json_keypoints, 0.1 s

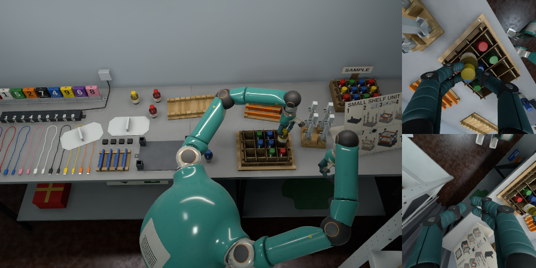R 529 -139 311, -1 -1 -100, -27 96 -1, 8, tips 0 -13 145, 12 11 146, -12 12 146. L 574 185 175, 0 0 -100, -96 -28 0, 17, tips 0 18 145, 12 -17 147, -12 -16 146. Base. Camera -169 -494 1551, 24 52 -82, 88 -48 -5
{"right": {"points": [529.6, -137.6, 431.3, 532.5, -152.2, 311.4, 525.1, -125.3, 311.2], "thumb": [0.0, -13.0, 145.2], "index": [11.5, 11.5, 146.0], "middle": [-11.5, 12.4, 146.5]}, "left": {"points": [574.1, 184.3, 294.8, 556.3, 179.4, 174.8, 591.8, 189.7, 174.8], "thumb": [0.0, 17.9, 145.2], "index": [11.5, -16.6, 146.7], "middle": [-11.5, -15.9, 146.4]}, "base": [0.0, 0.0, 0.000]}

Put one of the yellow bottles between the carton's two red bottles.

{"right": {"points": [529.5, -137.7, 431.3, 532.4, -152.2, 311.4, 525.0, -125.4, 311.2], "thumb": [0.0, -12.2, 145.2], "index": [11.5, 10.8, 145.9], "middle": [-11.5, 11.6, 146.4]}, "left": {"points": [572.7, 183.8, 280.8, 562.1, 181.0, 160.8, 583.4, 187.2, 160.8], "thumb": [0.0, 8.1, 141.4], "index": [11.5, -7.7, 143.8], "middle": [-11.5, -8.0, 143.6]}, "base": [0.1, -0.2, 0.000]}
